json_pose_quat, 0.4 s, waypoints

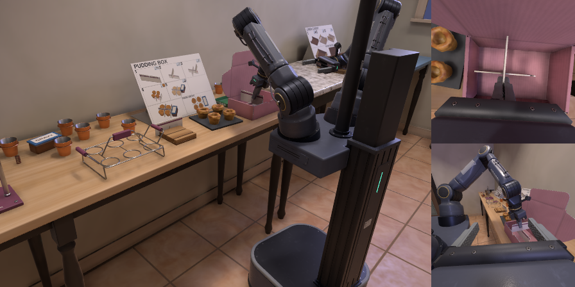R 338 -232 247, 19 98 -7, 98 -18 11, 110. L 490 -9 90, 33 6 -94, 16 -99 0, 2. Base. Camera -699 1095 598, 73 -53 -44, -58 -82 3
{"right": {"position": [0.338, -0.232, 0.247], "rotation": [0.404, -0.537, -0.496, -0.550], "gripper": 0.110}, "left": {"position": [0.490, -0.009, 0.090], "rotation": [0.015, -0.982, -0.081, -0.170], "gripper": 0.002}, "base": [0.000, 0.000, 0.000]}

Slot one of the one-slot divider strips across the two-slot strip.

{"left": {"position": [0.489, -0.009, 0.062], "rotation": [0.015, -0.982, -0.080, -0.170], "gripper": 0.000}}
